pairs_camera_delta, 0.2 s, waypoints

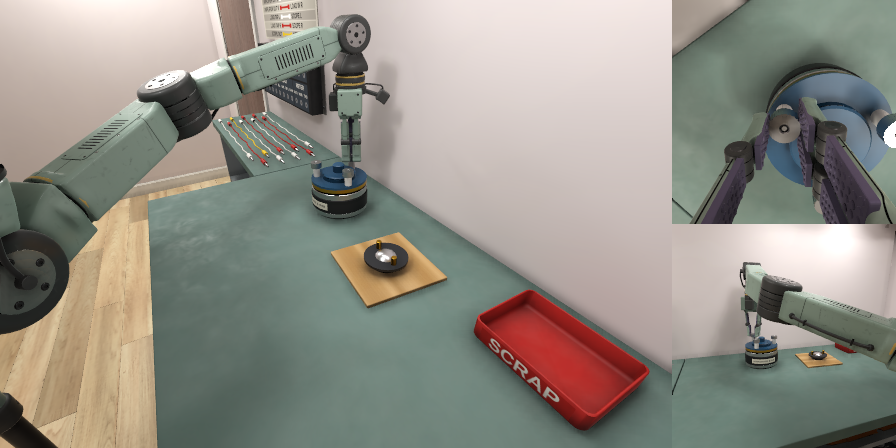R 38 -174 782, 4 84 54, -7 54 -84, 23. Base. Camera 403, -4 -84 -54

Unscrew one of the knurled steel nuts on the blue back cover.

position x=-1 y=+0 z=+0 rotation rx=-1.3 ry=-24.1 rz=-15.2 grip=-5 | base forward=+0 left=+0 turn_left=+0.0
